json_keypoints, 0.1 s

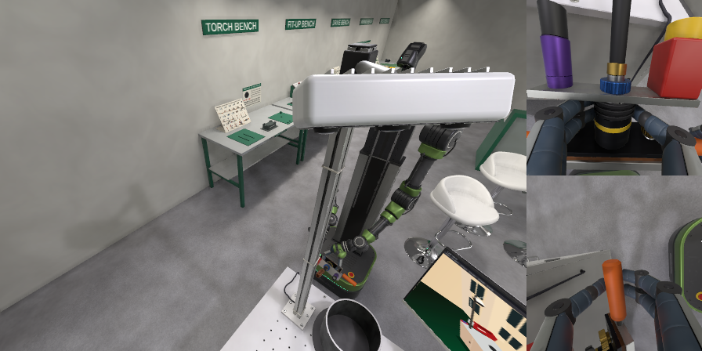R 435 -113 654, 30 -12 -94, -95 5 -31, 16, tips 0 -16 145, 12 16 146, -12 17 146. L 485 22 673, 66 -13 -74, -9 -99 10, 39, tips 0 27 144, 12 -29 147, -12 -28 146. Base. Camera 1290 190 1866, -62 -52 -59, -64 76 1
{"right": {"points": [398.5, -98.1, 767.7, 452.0, -113.7, 660.0, 418.0, -111.8, 648.8], "thumb": [0.0, -16.4, 144.7], "index": [11.5, 16.3, 145.6], "middle": [-11.5, 16.7, 145.8]}, "left": {"points": [405.7, 38.1, 762.2, 481.9, -7.3, 676.1, 487.2, 51.2, 670.3], "thumb": [0.0, 27.4, 144.1], "index": [11.5, -29.2, 146.6], "middle": [-11.5, -28.1, 146.3]}, "base": [0.0, 0.0, 0.000]}

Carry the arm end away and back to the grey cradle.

{"right": {"points": [398.2, -97.0, 767.9, 444.7, -112.6, 657.9, 424.9, -111.4, 651.3], "thumb": [0.0, 12.1, 130.2], "index": [11.5, -7.8, 134.5], "middle": [-11.5, -11.4, 132.6]}, "left": {"points": [403.9, 40.1, 766.0, 481.0, 1.1, 679.8, 485.1, 44.9, 675.0], "thumb": [0.0, -3.5, 130.4], "index": [11.5, -3.0, 137.8], "middle": [-11.5, -1.0, 137.2]}, "base": [0.0, -32.7, 0.000]}
